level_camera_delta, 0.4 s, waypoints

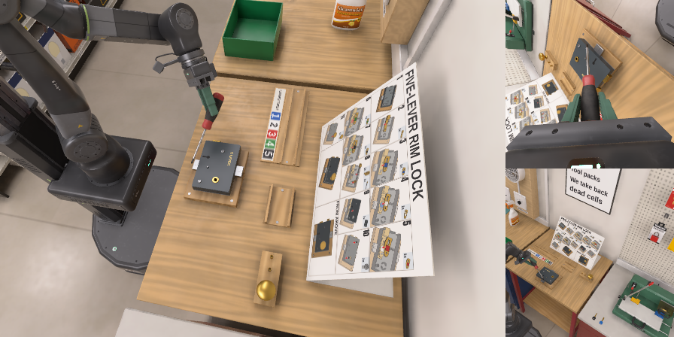R -135 634 518, 28 73 -62, -40 68 61, 32. Base. Camera 1672, -3 88 47, 100 4 0

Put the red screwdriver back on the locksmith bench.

R520541564482454546468 B500500500
